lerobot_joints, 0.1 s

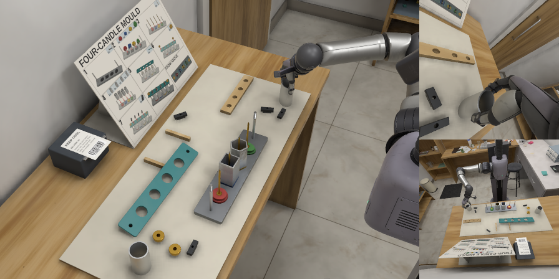R joints 149 82 27 116 -123 -82 89, 451 -391 79, 0 0 -100, 57 -82 0, 48, tips 13 7 105, 20 68 106, 6 68 105, -8 34 54. Torso joints 682. Base. Camera 162 777 1063, 30 -63 -72, -90 -43 0
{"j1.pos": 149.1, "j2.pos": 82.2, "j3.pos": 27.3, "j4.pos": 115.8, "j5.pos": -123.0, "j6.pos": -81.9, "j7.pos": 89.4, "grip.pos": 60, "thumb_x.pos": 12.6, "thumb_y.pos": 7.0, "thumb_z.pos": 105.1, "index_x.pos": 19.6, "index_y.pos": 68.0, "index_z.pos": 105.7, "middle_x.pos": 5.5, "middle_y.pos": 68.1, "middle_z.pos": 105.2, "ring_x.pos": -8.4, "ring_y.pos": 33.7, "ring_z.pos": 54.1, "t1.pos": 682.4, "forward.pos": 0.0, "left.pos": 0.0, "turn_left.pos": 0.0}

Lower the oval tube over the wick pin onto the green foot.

{"j1.pos": 150.3, "j2.pos": 82.0, "j3.pos": 28.1, "j4.pos": 116.0, "j5.pos": -121.7, "j6.pos": -83.1, "j7.pos": 88.2, "grip.pos": 41, "thumb_x.pos": 13.6, "thumb_y.pos": 19.4, "thumb_z.pos": 104.2, "index_x.pos": 19.6, "index_y.pos": 61.0, "index_z.pos": 104.7, "middle_x.pos": 5.6, "middle_y.pos": 61.8, "middle_z.pos": 103.5, "ring_x.pos": -8.4, "ring_y.pos": 33.6, "ring_z.pos": 52.1, "t1.pos": 682.5, "forward.pos": -0.1, "left.pos": -0.1, "turn_left.pos": 0.0}
